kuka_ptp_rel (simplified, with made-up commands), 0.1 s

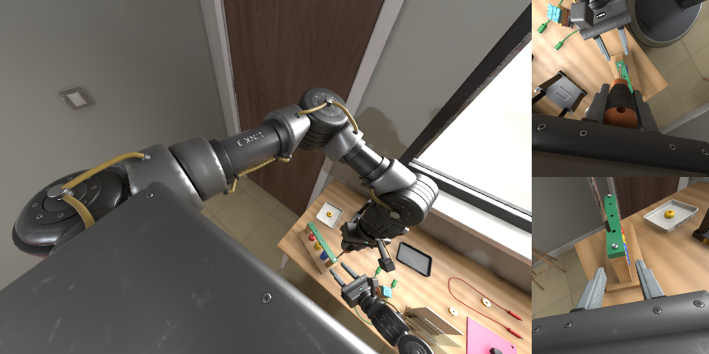R joints 13 38 -67 91 -5 2 -153, 399 -100 96, 43 77 -47, 87 -48 0, 44. L joints 89 -12 -109 90 -71 -1 -139, 414 -72 289, 0 0 -100, -48 88 0, 33. Torso joints 940. Base. Camera 111 44 870, 50 36 -78, 59 -81 0

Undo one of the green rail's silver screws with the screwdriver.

R: PTP_REL {A1 0.43, A2 -1.29, A3 -0.19, A4 -1.56, A5 -0.06, A6 0.22, A7 -0.20}
L: GRIP(0.0)
